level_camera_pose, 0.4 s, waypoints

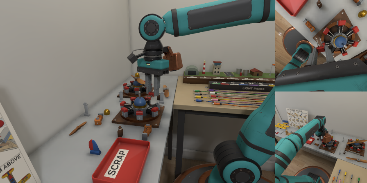R 49 209 602, -1 100 -1, -72 0 69, 25. Camera 341, -1 32 95, 100 3 0
R512552401499600499428500569025

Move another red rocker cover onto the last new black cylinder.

R519552421500600500477500597001
